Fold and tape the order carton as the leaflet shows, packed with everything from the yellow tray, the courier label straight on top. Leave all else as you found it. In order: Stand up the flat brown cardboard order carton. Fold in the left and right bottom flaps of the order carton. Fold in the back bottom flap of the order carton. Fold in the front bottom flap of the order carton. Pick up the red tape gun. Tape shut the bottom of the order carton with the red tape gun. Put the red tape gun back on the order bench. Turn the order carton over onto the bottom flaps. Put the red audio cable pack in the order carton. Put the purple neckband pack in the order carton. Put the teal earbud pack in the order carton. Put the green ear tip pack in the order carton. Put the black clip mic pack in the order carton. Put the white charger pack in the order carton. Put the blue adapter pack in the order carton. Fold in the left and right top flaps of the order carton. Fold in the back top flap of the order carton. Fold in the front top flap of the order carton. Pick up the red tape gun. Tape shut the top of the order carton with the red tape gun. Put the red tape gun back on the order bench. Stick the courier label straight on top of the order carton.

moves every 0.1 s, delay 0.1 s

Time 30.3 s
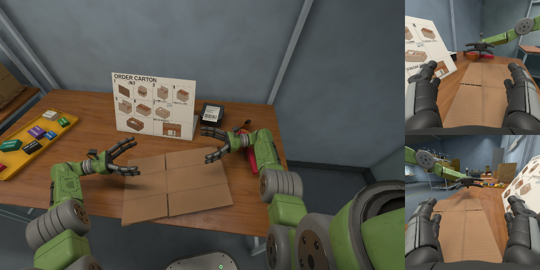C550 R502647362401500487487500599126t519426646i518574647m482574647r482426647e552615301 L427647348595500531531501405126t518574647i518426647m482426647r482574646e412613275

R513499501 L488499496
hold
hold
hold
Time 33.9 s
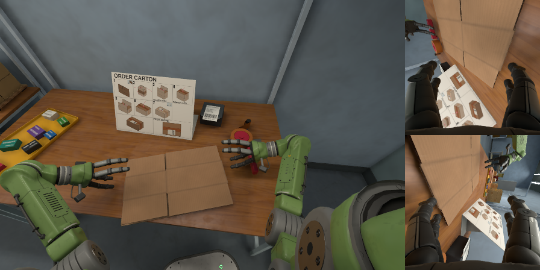C550 R525649350406533506466406493126t519426646i518574647m482574647r482426647e554628275 L415651330569563535436576488126t518574647i518426647m482426647r482574646e426627255

R498517499 L505517500
R497518499 L505518501
R498515499 L504515501
R498512498 L504512500
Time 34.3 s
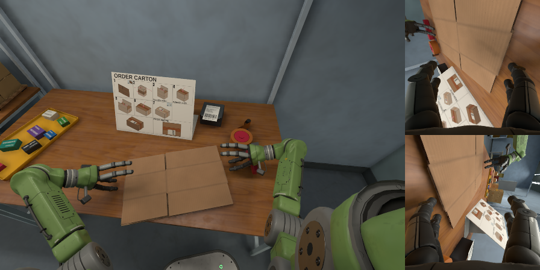C550 R524656350406533506466406493126t519426646i518574647m482574647r482426647e553630275 L417658330569563535436576488126t518574647i518426647m482426647r482574646e427630254

R498509498 L503510499
R499505499
R499503499499500500500t499498500 L502505499
Rt499496499 L502504499500500498500t501503499
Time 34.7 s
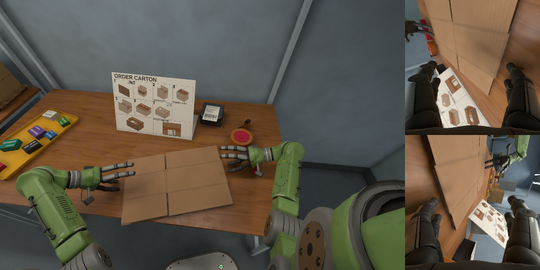C550 R523659350406533506466406493126t519429647i518574647m482574647r482426647e553631276 L417661331568564535435575488126t518571648i518426647m482426647r482574646e427632255

R499502500r500499499 Lt501504498
Rt500494498 Lt501505498
R498501499t500493498 L503504499
R495498498500500502500t500492497r500498499 L507501500501500497500t501506498
R491497497t500492497 L511499501501500496500t501506498
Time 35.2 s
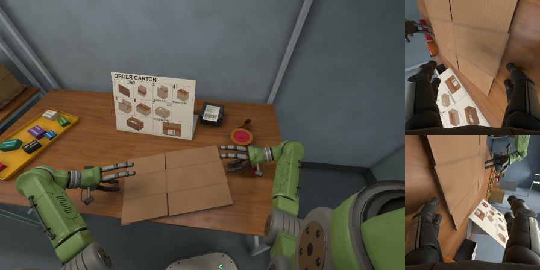C550 R523659350406534506466406494126t518430648i518574647m482574647r482427647e553631276 L417661331568564535435575488126t518571647i518426647m482426647r482574646e428631255

R489498497500500502500t500493497 L513500501
R490499497 L511501500
R493500498 L508502500
R494501498r500501500 L507502500t500501500
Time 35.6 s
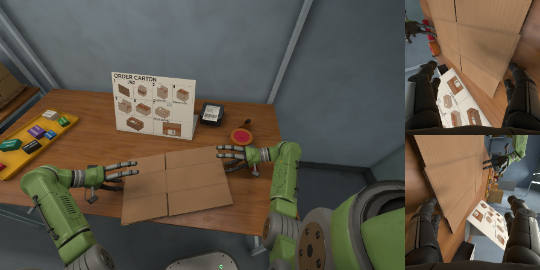C550 R520657349405532505468406494126t518425646i518574647m482574647r482425646e552631274 L421660331569563535437577489126t519576646i518426647m482426647r482574646e429632253

hold
R498500499 L503502499500500497500
R498497499t501497499 L499498499501500493500t500498501
R498493499t501498499 L496493498502500488500
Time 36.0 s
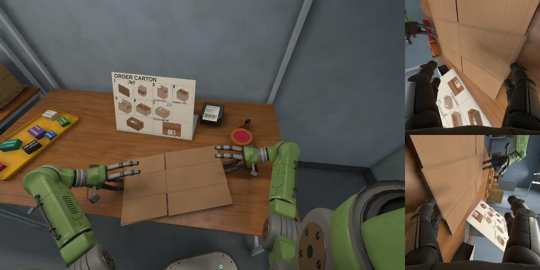C550 R518657349406532505467406494126t518424646i518574647m482574647r482427646e551631274 L422659332570563535437577489126t518578645i518426647m482426647r482574646e430632253

R499486499 L493485497503500484500t501496502
R500480498t500503501 L491477497504499483500t501495502
R500475498t500504501 L490473497504499482500t500497501e485492506
R499475498t500504501 L490473497503500483500
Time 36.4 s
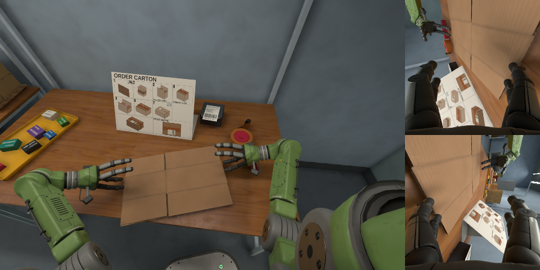C550 R518652348405532506468406494126t519422645i518574647m482574647r482427646e551630272 L420653330580546537453588491126t519575647i518426647m482426647r482574646e426629254

R499484499 L494483498502500490500
R500494500t500501501 L498493499
hold
hold
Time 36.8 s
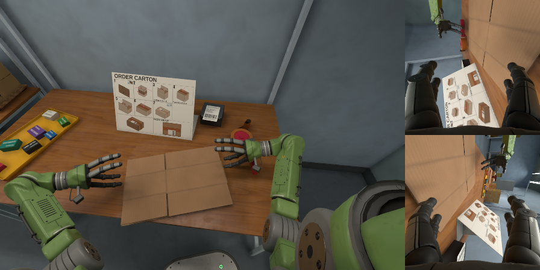C550 R518646348405532506468405494126t519426646i518574647m482574647r482427646e551628273 L417646330586532539468594494126t519573647i518426647m482426647r482574646e422627256

R504508500501500495500 L497508499499501505500
R506516501502500491500 L492516499499501509500
R505521501502500491500 L493521499499500509500
R503523500502500492500 L497523499499500508500
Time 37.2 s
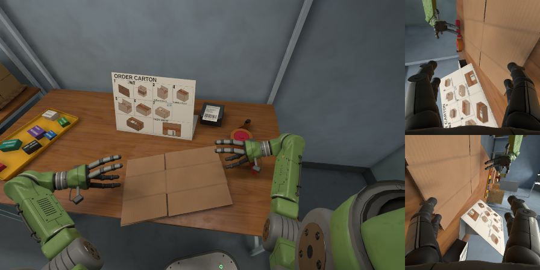C550 R519649349408538506462408493126t519426647i518574647m482574647r482427646e551629273 L415649330585538538462592494126t519573647i518426647m482426647r482574646e421627257

R501520499501500495500 L501521499499500506500
R498516498500500497500 L503515499
R495509498 L505509500499499502500
R494504498 L507504500
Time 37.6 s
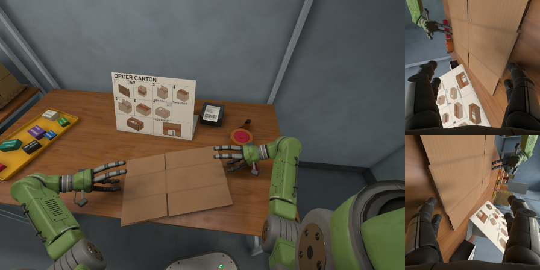C550 R519659349411545506454411492126t519426647i518574647m482574647r482427646e550631272 L415659330581545537454589492126t518573647i518426647m482426647r482574646e423631256

R493502498 L509502500500500500500t500502499
R492502498 L509502501t500503499
R492502498 L508502501t500504498
R494501498t500497499 L507502500t500505498
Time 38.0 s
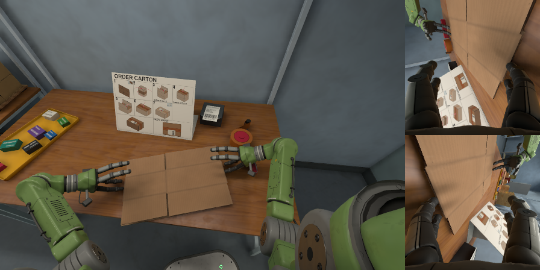C550 R516659349411546506454412492126t519428647i518574647m482574647r482427646e549631272 L418659331580546537453588492126t518571648i518426647m482426647r482574646e424632256

R495502498
L504503500
hold
hold
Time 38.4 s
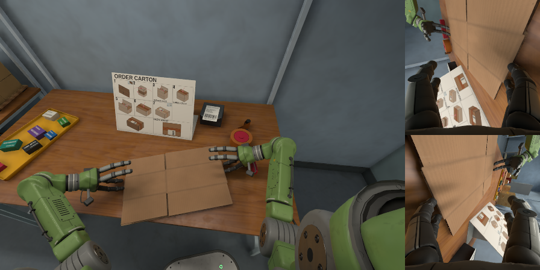C550 R515659349412547506452412492126t518426647i518574647m482574647r482427646e549631271 L418659331580548537452587491126t518573646i518426647m482426647r482574646e425632256

R499502499500500505500 L500502499502500492500t501504499
R501501500499501508500 L496501498503500486500
R502500500499501509500 L494500498503500483500
R502498500499500509500 L494500498503500484500
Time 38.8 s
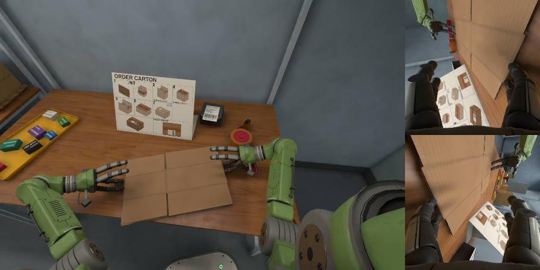C550 R516658349410543507457410493126t518425646i518574647m482574647r482427646e549632272 L417658331584538538461592493126t518575646i518426647m482426647r482574646e422631257

R502497500499500509500 L496498498502500487500t501502500
R501495499499500508500 L498496498502499489500
R501493499499500506500t500503501 L500494498502499493500t501500500
R501492499t500505502 L501493498501500495500
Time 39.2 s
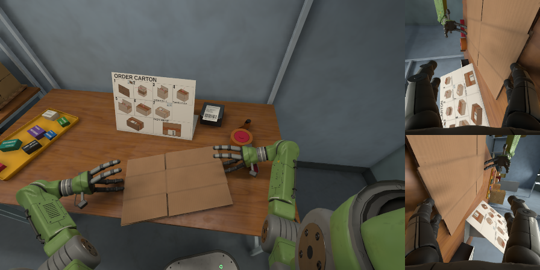C550 R517657349406535506465407494126t518421645i518574647m482574647r482427646e551631272 L414657330589524539476597496126t518579645i518426647m482426647r482574646e418629258

R501494499500500503500t500507502 Lt501496501
Rt500507502 L501497499t501495502
Rt500507502 Lt500493503
R499499499t500506503 Lt500492503
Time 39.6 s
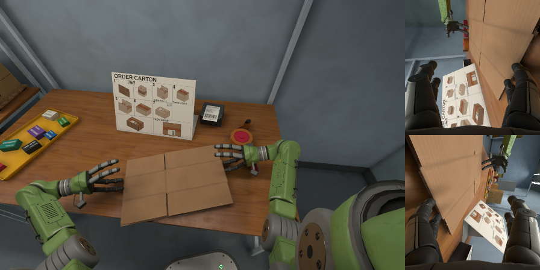C550 R518655349406533505467406494126t518424645i518574647m482574647r482427646e551631273 L414655330590522539478598496126t519579644i518426647m482426647r482574646e417628258

Rt500506503 Lt500491503
L502500499t500491503
R499503499t501507503 L505502500500500503500t500491503
R499506499t501508503 L508504500499500508500t500491503
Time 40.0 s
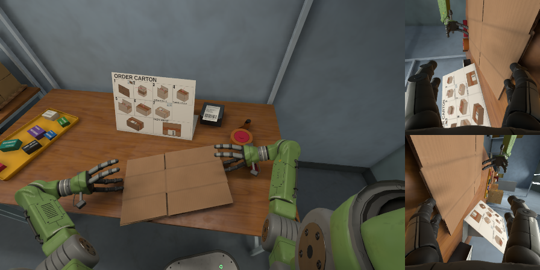C550 R518655349406533505467406494126t518424646i518574647m482574647r482427646e551631273 L414655330589523539477597496126t519577645i518426647m482426647r482574646e417628258

R499506499500501500500 L507504500498499510500t500491503
R499505499500501498500 L504504500499499509500t500491503
Rt500507502 L504503498502500507500t500493503
R498500499 L506501496505500505500
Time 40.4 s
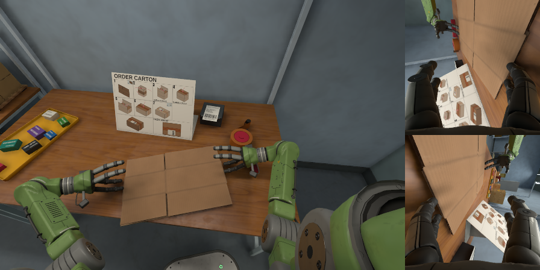C550 R518658349407535506464407494126t519427647i518574647m482574647r482427646e551631273 L416658330585537538462592494126t518571647i518426647m482426647r482574646e421630256

R498499499t500504501 L508500496506500503500t501498501
R497499498500500501500 L509500495506499501500t501499501
R494499498 L505501493504498499500t501499501
R491499497500499502500 L500502488502497498500t501499500
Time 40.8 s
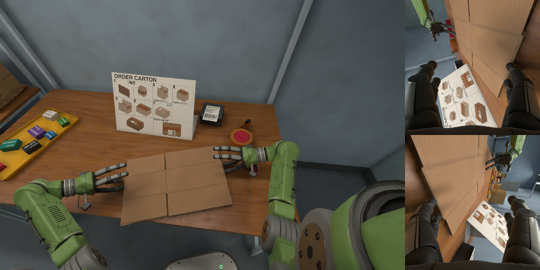C550 R517658349407536506463407493126t518425646i518574647m482574647r482427646e551632272 L417658329582539542456590501126t518571648i518426647m482426647r482574646e425632253

R485499496500498502500t501506503 L494502481502494498500t501500500
R479500495500498502500 L490502474502492497500
R476500494499498502500t501507503 L488502469502490497500t501501500
R474500492499498502500 L487502467502489497500
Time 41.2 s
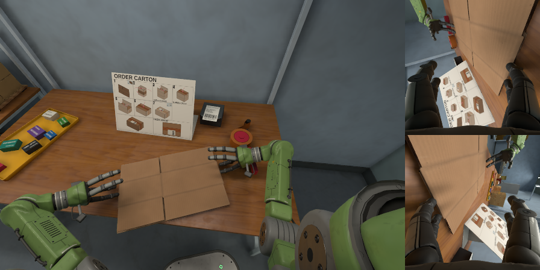C550 R511658347407537503463407492126t518425647i518574647m482574647r482427646e549632272 L413657320577538551456590500126t518572648i518426647m482426647r482574646e428634247

R473500492500497503500 L487502467501490497500t502502499
R474500493500497503500 L489503467501491497500
R475500494499498502500 L490503470501492498500t502502499
R477500494499498502500 L492503474501493498500t503503499
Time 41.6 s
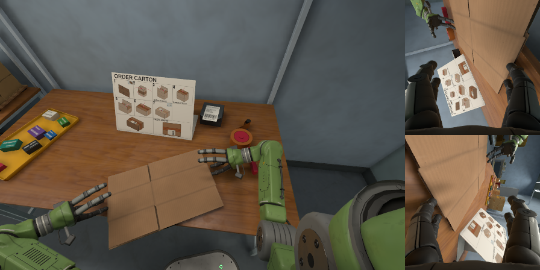C550 R501658345407537499464407490126t518426647i518574647m482574647r482427646e547633270 L406657307569537563457590495126t518572647i518426647m482426647r482574646e434634240

R482499495e498503498 L495503480500495497500e505489495
R487499496t502507502e498506498 L497503486500497497500e502486497
R494500498499500503500e499506497 L496504491t502504498e497486500
R499501499 L495505494
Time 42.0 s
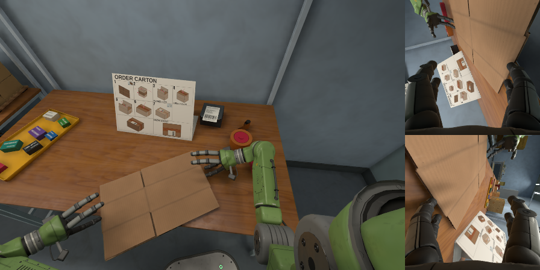C550 R495659344407537497464407489126t519426647i518574647m482574647r482427646e545635269 L402659299564537567457590492126t519571648i518426647m482426647r482574646e437631238

R501500500 L497505497t502506498
L500505499t501508497
R499499499t500502501 L503504500t501510496
R497499498t499501500 L506503501t500512496
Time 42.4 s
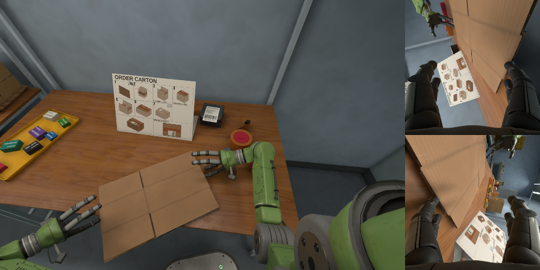C550 R496660344406535497465407490126t520430648i518574647m482574647r482427646e546636270 L401660299565536567458590492126t519568648i518426647m482426647r482574646e435629238

R496499498t499500500 L506501502500500497500t501513495
R496497498 L506500503500500495500t501513495
R497495499t500502501 L503498503499500493500t501512495
R498493499499500503500 L500496502499501491500
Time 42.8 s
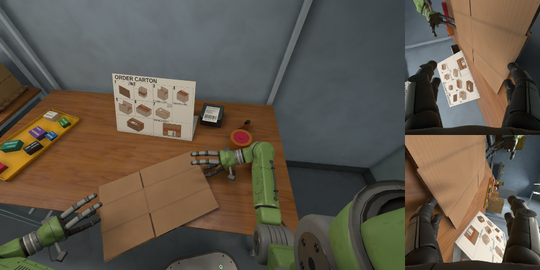C550 R495659344407535497465407490126t518426646i518574647m482574647r482427646e545636269 L402659299565536567460591491126t519574646i518426647m482426647r482574646e435629238

R499491499499500504500 L499493502499501491500
R500490499499500503500 L500491501498500493500t501505499
R500492499 L501493500t500500501
L501496500t500495503
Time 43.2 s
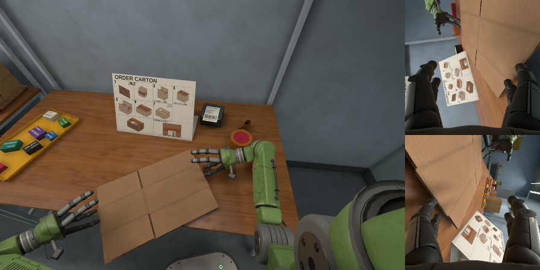C550 R495656343406533496468406491126t518427647i518574647m482574647r482427646e546636269 L402656300569531565469594488126t519585642i518426647m482426647r482574646e432622239

Rt501502501 Lt500492504
Lt500489505
Lt500488505
Lt500487505
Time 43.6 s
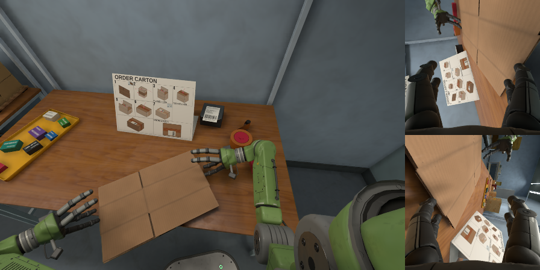C550 R495655343406533496468406491126t518425646i518574647m482574647r482427646e546636269 L402655300569531565469594488126t519583643i518426647m482426647r482574646e431621239

Lt500487505
Rt501506502 Lt500487505
Lt500487504
Rt501508502 Lt500488504
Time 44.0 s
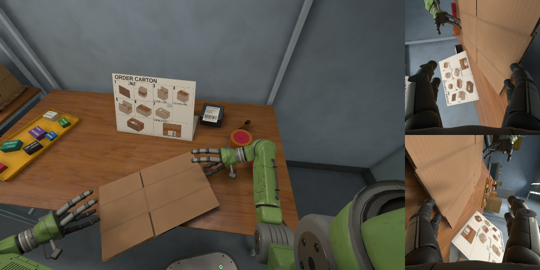C550 R496655343406533496467406490126t518423645i518574647m482574647r482427646e546636269 L401655300569532565468594488126t518577645i518426647m482426647r482574646e431621239

Lt501488504
Rt500509503
Rt500509504 Lt501489504
Rt501510504 Lt501489504
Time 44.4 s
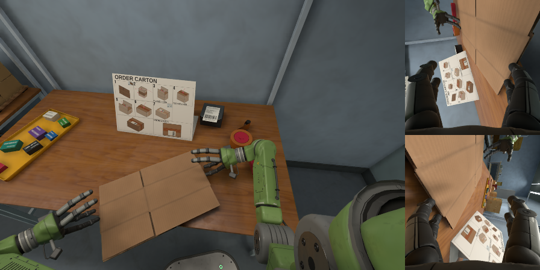C550 R496655343406534496467406490126t518423645i518574647m482574647r482427646e546635269 L401655300569532565468594488126t518575646i518426647m482426647r482574646e431621239

R499499499499501503500 L501499500502498496500t501489504
R500499499498501506500t501511504 L498499498504495491500
R502499499497500508500t501511504 L495500496506492487500t501488503
R502499500497500509500 L494500495508491486500
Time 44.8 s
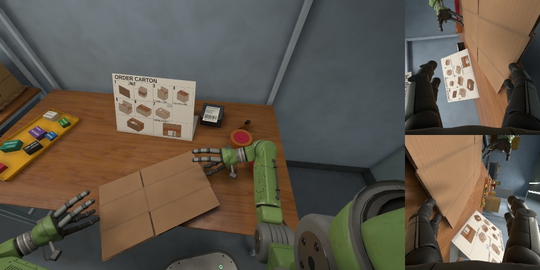C550 R497655344404529496471405491126t518425646i518574647m482574647r482427646e546636270 L399655299567524570476597490126t518575646i518426647m482426647r482574646e430621239

R501499499497500509500t502511504 L496499496508491486500
R500497499498501508500 L498498497507491487500
R499495498498501508500 L500496497506492488500t502488504
R499493498497500509500t502512504 L502493498505495490500
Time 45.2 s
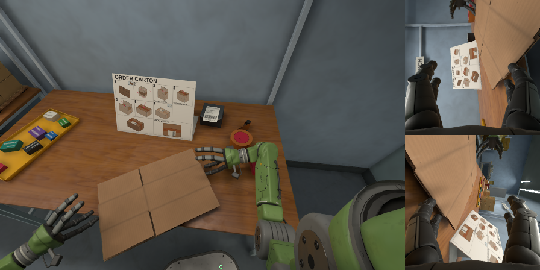C550 R498654344402521496479403493126t518424646i518574647m482574647r482427646e547636271 L396654297561508579491600496126t517574646i518426647m482426647r482574646e430623237

R499491498496500510500 L503490500504497492500
R499488498496501510500t502513504 L504489501503498493500
R499488498497501509500 L505489502t503491503
R498493497t502512504
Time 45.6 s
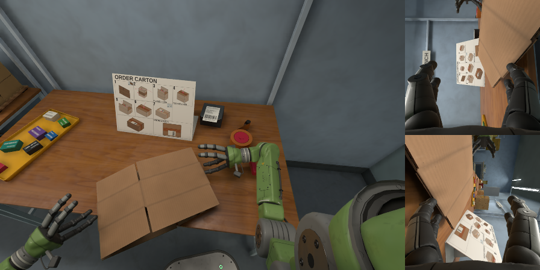C550 R499650344401513495487401496126t518427647i518574647m482574647r482427646e547635272 L396650297559504581496600498126t517572647i518426647m482426647r482574646e431622237

R497497497498500505500 Lt503493502
Rt502507503
Lt504495502
R496498497t502505502 L505497501502500496500
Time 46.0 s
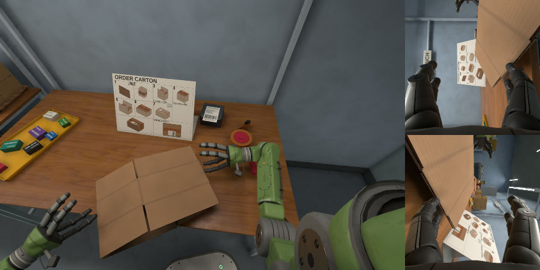C550 R499648344401511495489401496126t518430648i518574647m482574647r482427646e547635272 L396649297559503581496600499126t518571648i518426647m482426647r482574646e431621237

R495489497t502504501 L505488501t504496502
R496481497t502504501 L506481503
R499477498498501503500t502503501e499501497 L507476506501502496500e504489501
R504476499t501502501 L508476511501505497500t501496501e499489503
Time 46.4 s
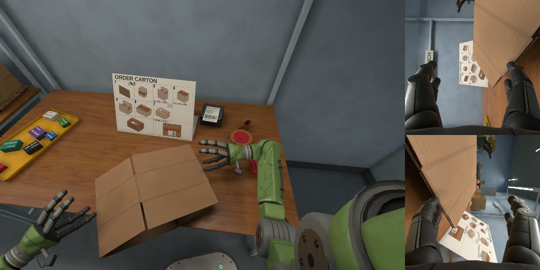C550 R499643344401510495490401497126t519430648i518574647m482574647r482427646e547635272 L397643298559502581498600499126t520572648i518426647m482426647r482574646e432620237

R510479501499502502500t500501500e501498500 L510479520501509498500e493493506
R515484503500503502500t500501500 L514483528501513499500t500498500e488496511
R520487504500503502500t500501500e502501500 L518487536500516500500t500499500e483494517
R522489504499503502500t500502501 L520489538500517500500t499499500e480493521
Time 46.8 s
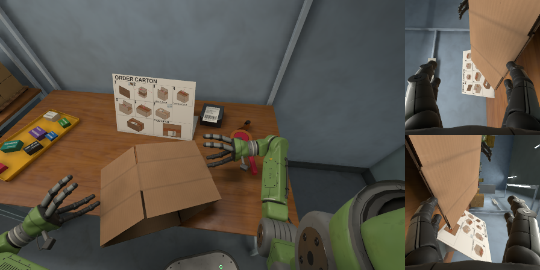C550 R504635345400510498490400497126t519427647i518574647m482574647r482427646e548635272 L402635307571502570498600499126t520571648i518426647m482426647r482574646e430616240

R519492503499503501500t499502501 L518492532500514500500t499499500
R515494503500502501500 L515494525500511500500t499499500
R513496502500502501500 L514495521500510500500
R513495502500502501500 L515494522500510500500
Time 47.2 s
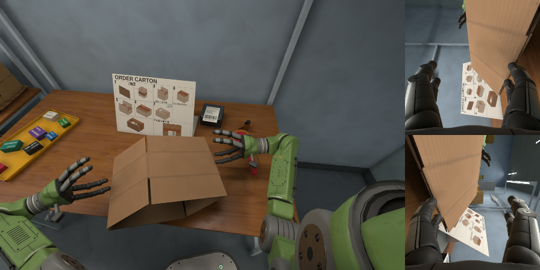C550 R512632347400509502491400498126t518426647i518574647m482574647r482427646e551634273 L410633321585503553497600499126t519574646i518426647m482426647r482574646e421614250

R514494503500502501500e504493503 L517494526500512500500t500497501e495500511
R514494503500502501500e503495502 L517494526500512500500e489495525
R509497501e502500501 L511496515e492493516
L504498504500502499500
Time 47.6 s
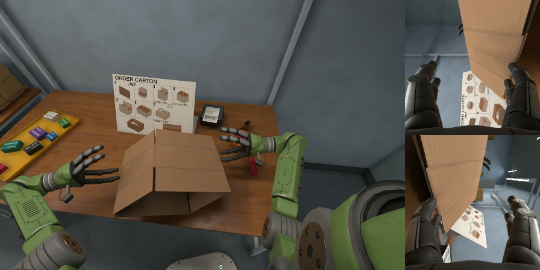C550 R518631349401509505490400498126t518426647i518574647m482574647r482427646e552633274 L416631330592504539496600499126t519574646i518426647m482426647r482574646e417612258

Rt500502501 Lt500497502
hold
hold
hold
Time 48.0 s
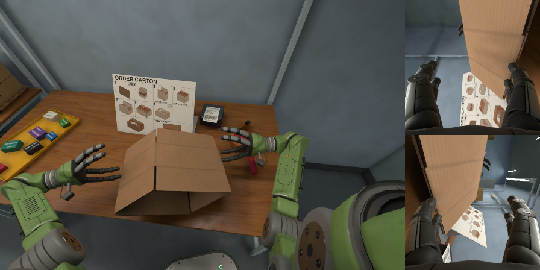C550 R518631349401509505491400498126t518425646i518574647m482574647r482427646e552633274 L416631330592504539496600499126t518574647i518426647m482426647r482574646e417612259

R497487504493500500500t501503501 L502487505493499498500t500496501
R495476509485500498500 L503475510486499497500
R494474510483501498500 L504473511483500496500
R494477509483501498500 L504477511483500496500t500498501
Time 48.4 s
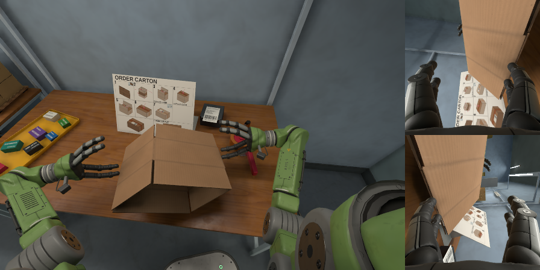C550 R517625351401512503488401512126t519425646i518574647m482574647r482427646e553631277 L416625333592507539498599486126t518573647i518426647m482426647r482574646e417609259

R494480509483500498500 L503481511483500496500
R494483509483500498500t500504501 L503484510483500496500
R493486509483500498500 L503485510484501496500e496496510
R494488509483499498500t500503501 L504488510484501496500e495500511
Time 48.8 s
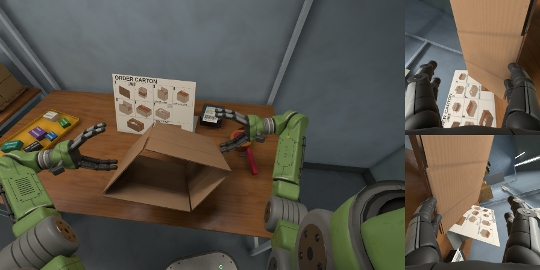C550 R514617355401517499484408537126t519426647i518574647m482574647r482427646e554626283 L417617338593512535503592461126t518574647i518426647m482426647r482574646e416603263

R494491508482498499500 L504492510484502495500e495499513
R494495507482497499500 L504494509484502494500e494497514
R494499506482498500500 L504498508483502494500e494499513
R494501506482499500500 L504501507483501493500e495501512
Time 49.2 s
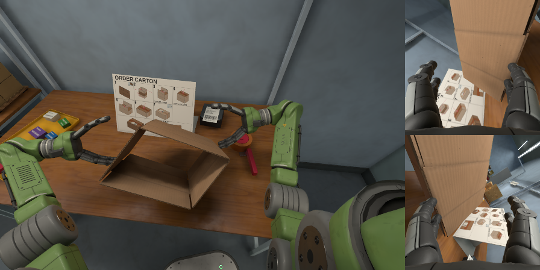C550 R511615359402518490480422559126t519426647i518574647m482574647r482427646e554621291 L419615342595514529507579439126t518574647i518426647m482426647r482574646e414603268

R496504506482500502500 L502504506484499491500e496505509
R497507505482501503500 L501507505485498490500t501498500e497508505
R497510503482502503500e499498503 L501510504485497490500e499515502
R498512503482503503500e499498500 L502513503484496490500
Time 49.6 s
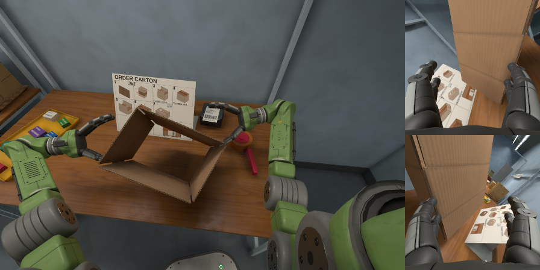C550 R509616362402512486481440578126t519426647i518574647m482574647r482427646e554618296 L420616345596508526516561422126t518574647i518426647m482426647r482574646e412603272

R498516502482504503500e499503498 L502516502484495490500
R498520501482504503500e499506498 L502519501485495491500t500499501
R497522500482503502500 L503521501485496492500
R496523500483501501500t500501500e499502500 L505523501484498492500e501512501
